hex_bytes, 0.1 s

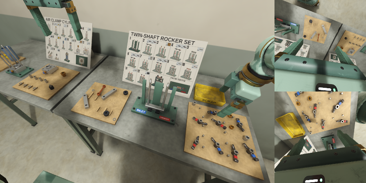R 312 339 276, -7 99 14, -45 9 -89, 110. L -235 146 390, 0 100 0, -96 0 27, 110. Base. Camera 522, 0 72 69, 100 0 0

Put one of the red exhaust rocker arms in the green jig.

87382C7EA7BF851881000800800800800800800000800800800
